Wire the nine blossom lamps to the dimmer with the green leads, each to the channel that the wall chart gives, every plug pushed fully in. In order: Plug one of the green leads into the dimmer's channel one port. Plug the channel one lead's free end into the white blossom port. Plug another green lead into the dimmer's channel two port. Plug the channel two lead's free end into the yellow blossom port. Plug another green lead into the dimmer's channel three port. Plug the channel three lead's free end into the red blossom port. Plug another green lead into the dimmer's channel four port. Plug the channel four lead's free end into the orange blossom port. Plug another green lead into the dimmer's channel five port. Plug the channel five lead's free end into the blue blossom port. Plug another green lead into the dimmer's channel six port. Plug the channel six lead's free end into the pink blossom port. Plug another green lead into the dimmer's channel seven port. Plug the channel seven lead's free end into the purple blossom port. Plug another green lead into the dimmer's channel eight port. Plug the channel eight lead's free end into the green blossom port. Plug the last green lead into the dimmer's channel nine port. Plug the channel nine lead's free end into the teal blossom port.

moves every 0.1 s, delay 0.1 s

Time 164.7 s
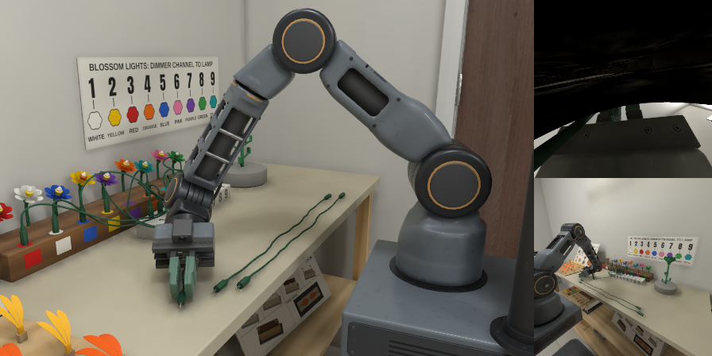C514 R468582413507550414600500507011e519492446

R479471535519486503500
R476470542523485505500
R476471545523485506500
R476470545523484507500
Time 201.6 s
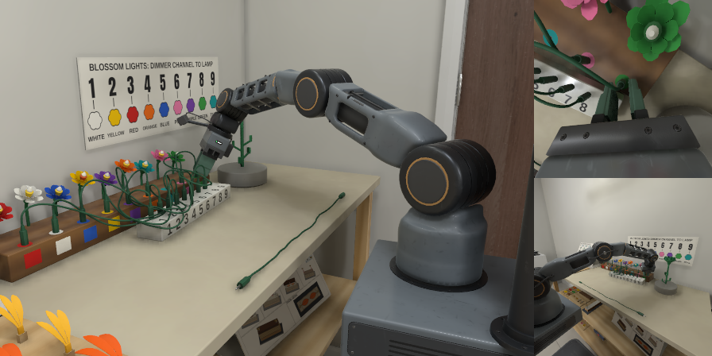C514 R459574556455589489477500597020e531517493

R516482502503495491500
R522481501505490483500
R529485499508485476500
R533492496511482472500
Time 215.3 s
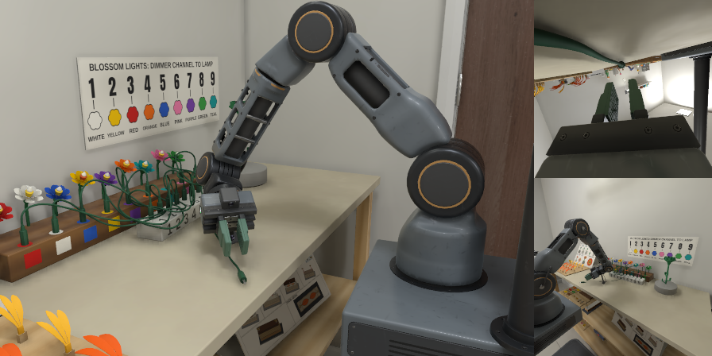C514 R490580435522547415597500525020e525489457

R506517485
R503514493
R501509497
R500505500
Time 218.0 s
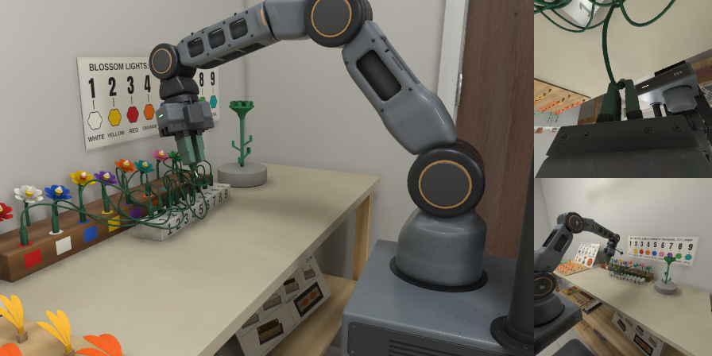C514 R464546480517596480577500564011e531484455

R477477547517488516500
R476481549517487517500
R476488550516487517500
R477497551515487518500
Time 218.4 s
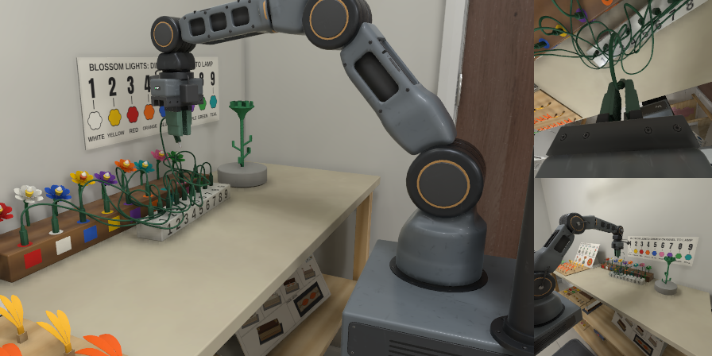C514 R454537501494600505564500577011e530485458

R478511549514487519500
R480526546513488519500
R484543537510490516500
R489553528507493513500
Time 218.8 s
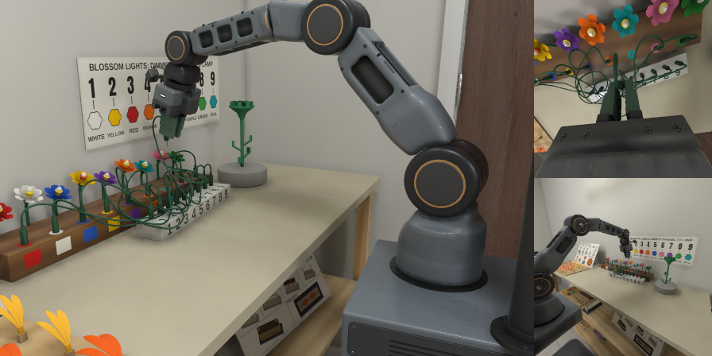C514 R446547520468593519550500587011e531488464

R493553518504495509500
R497546509503497505500
R499533504
R500521501
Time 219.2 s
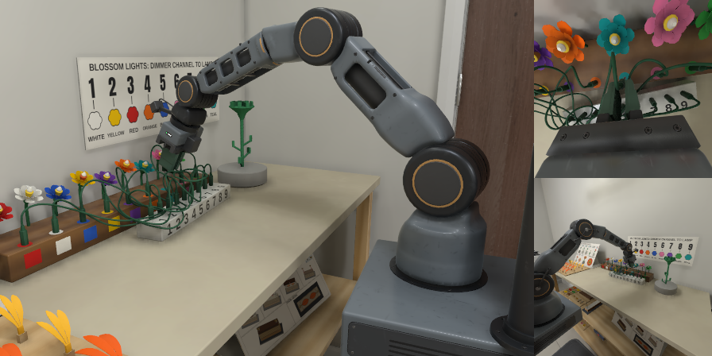C514 R444566525459589521545500589011e528492468

R500509500
R501505499
hold
R500501500
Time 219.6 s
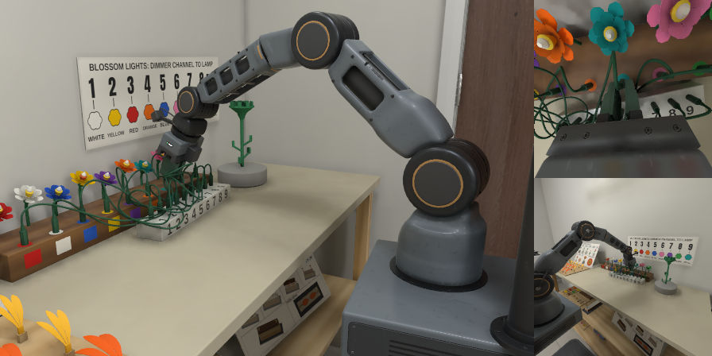C514 R444568525459589521545500589011e527493468

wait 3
R500501500499500499500
R499503500498500496500
R499504500497500495500
R500505500
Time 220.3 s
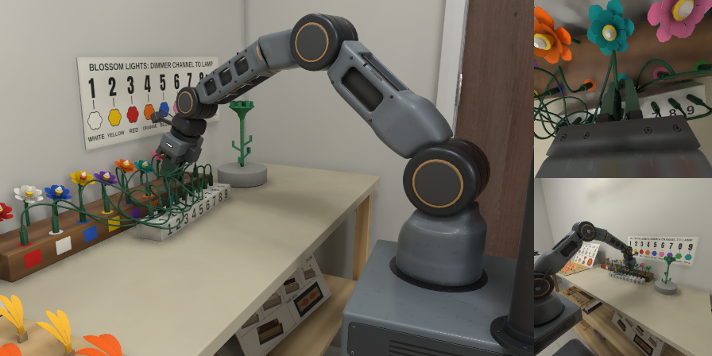C514 R443569525462591519545500589011e526495469

R501505500500500499500
R500505500
R500505499
R501506500
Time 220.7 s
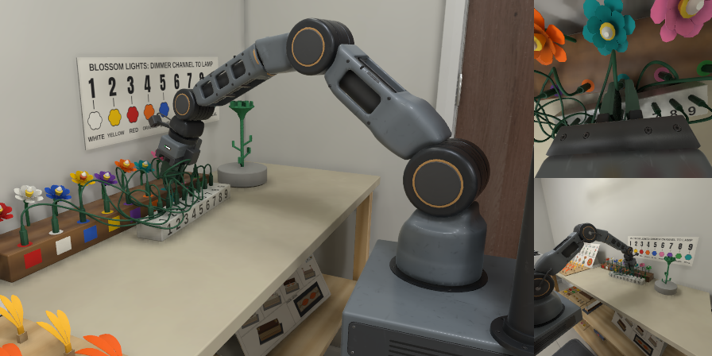C514 R443571525463591519545500589011e525496470

R501506500
R501507500
R501507500
R500509500
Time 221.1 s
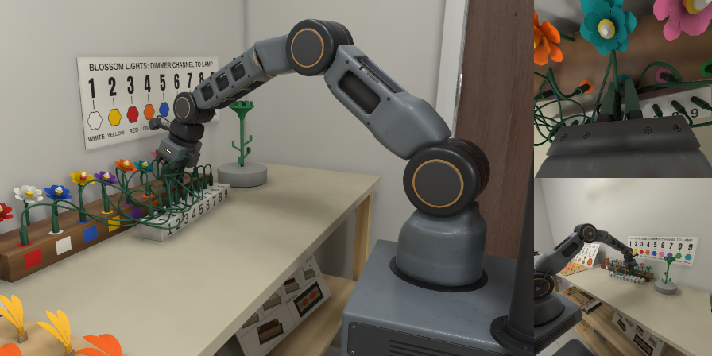C514 R443572525463591519545500589011e525496470

R500510500
R500511500
R500509500
R500509500
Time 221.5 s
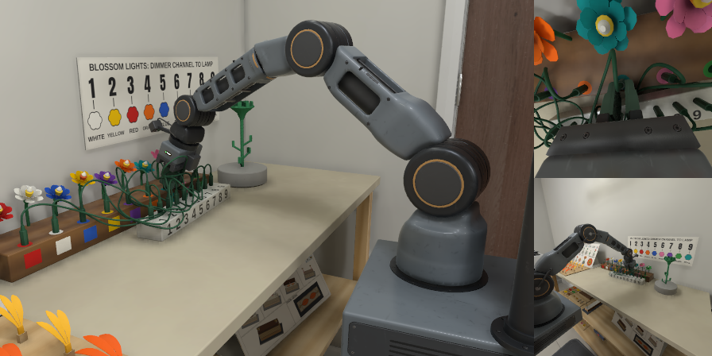C514 R443574525462591519545500589011e525496470

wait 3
R500505500
R500501500499500498514
R500500500499500499509
hold
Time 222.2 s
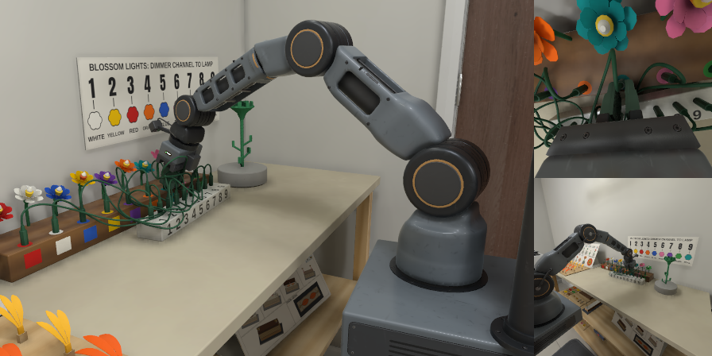C514 R443574525463591519545500589011e525496470

hold
R501499500
R502494499
R504487498
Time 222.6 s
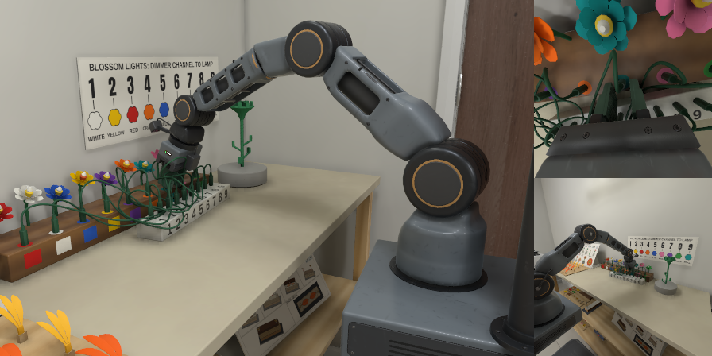C514 R444573525463591518545500589020e525496470

R507473496
R510461494
R512449492
R513443490
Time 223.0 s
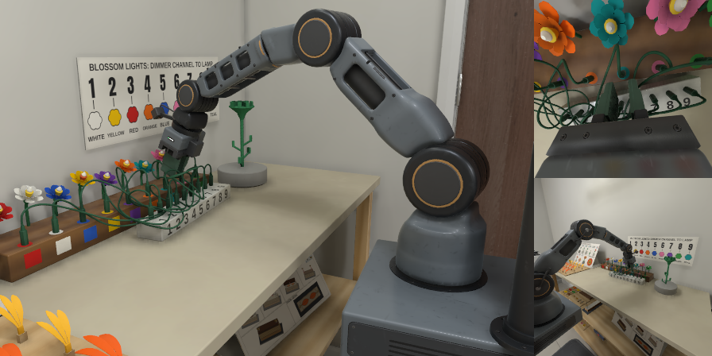C514 R447560523463591519545500589020e531488466

R517443485500500500500
R523448480501500501500
R532463472501500502500
R540481465501500502540
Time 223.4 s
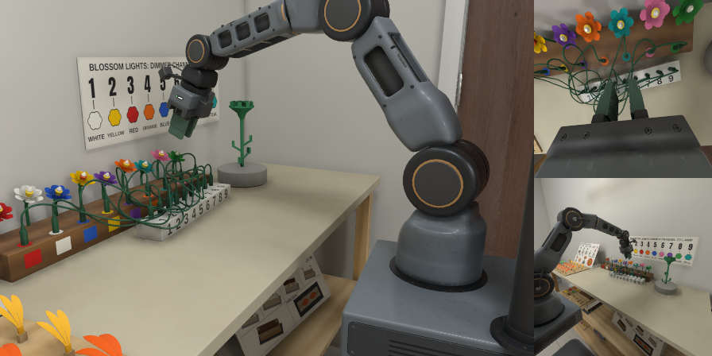C514 R456538516462590520545500589020e544477456

R544499461500500501540
R544510461500500501540
R538513466501500501540
R532511472501500501540
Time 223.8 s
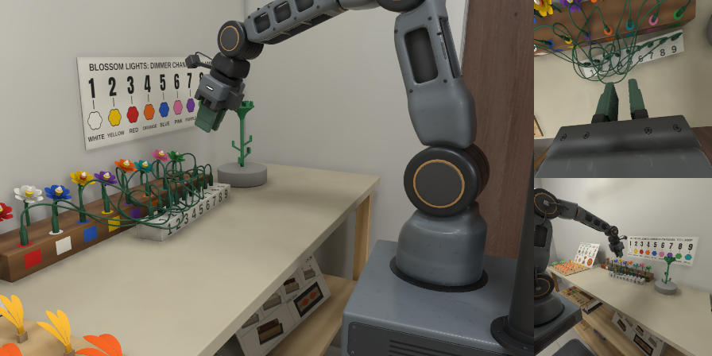C514 R474538500459589521545500589023e563469443

R520505482500500501540
R512501490499500500540
R506500495500500500540
R503500497500500500539
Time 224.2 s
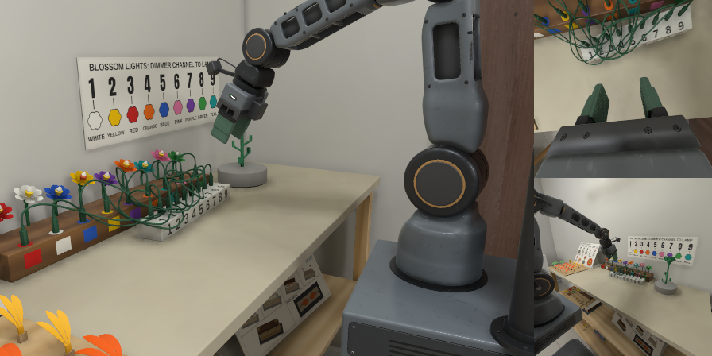C514 R482539493458588521545500589059e569468438

hold
hold
hold
hold
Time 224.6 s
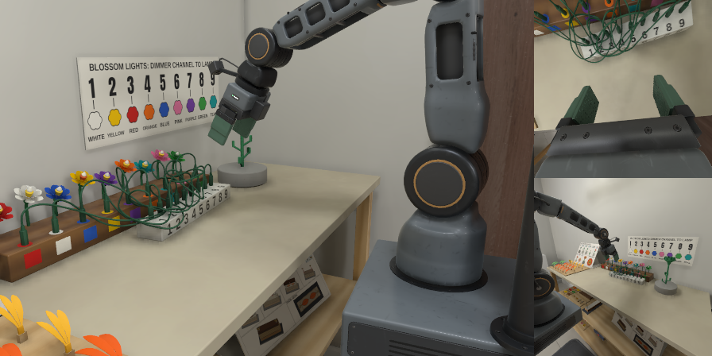C514 R482540492458588521545500589094e569468438

hold
hold
hold
hold
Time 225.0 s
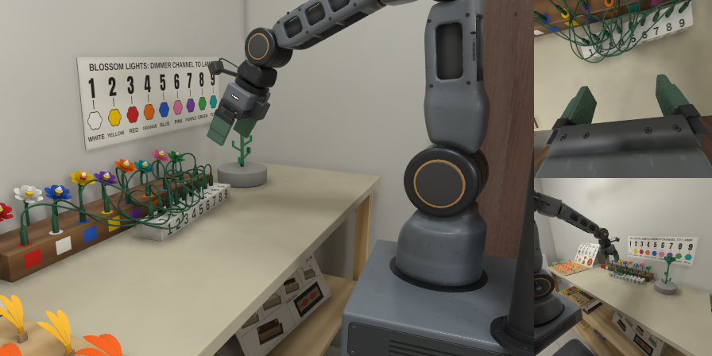C514 R482540492458588521545500589094e569468438

hold
hold
hold
hold
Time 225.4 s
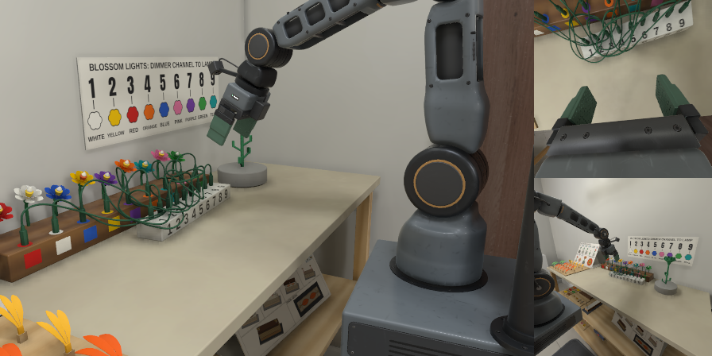C514 R482540492458588521545500589094e569468438

done
